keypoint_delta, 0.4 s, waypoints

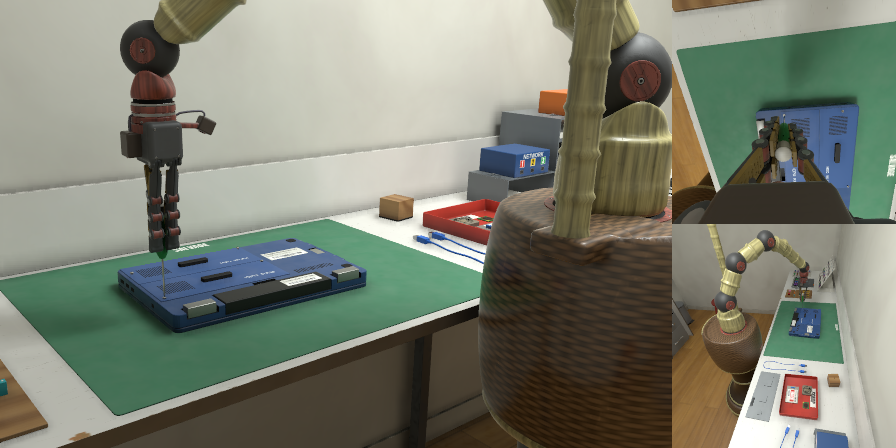R -261 313 1030, 1 100 0, -57 0 82, 13. Base. Camera 448, 1 27 96, 100 -2 0

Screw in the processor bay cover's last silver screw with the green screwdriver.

R501505501472500507525500492 B500500500
